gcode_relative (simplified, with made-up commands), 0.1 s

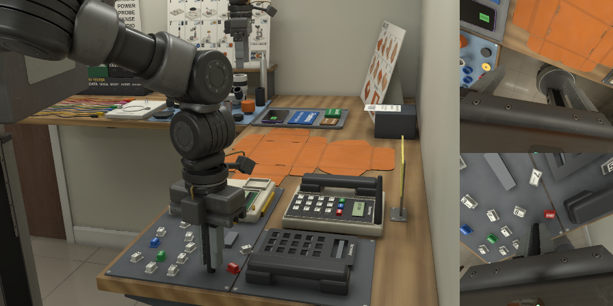R 532 -343 830, 0 0 -100, 91 -41 0, 13. L 494 396 1029, 0 0 -100, 0 -100 0, 110. Base. Camera 691 -1047 1240, -16 94 -31, 99 15 -5

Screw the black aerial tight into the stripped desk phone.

T1 G91 G1 X-0.5 Y1.4 Z5.3 A0.0 B0.0 C1.0 S9.3
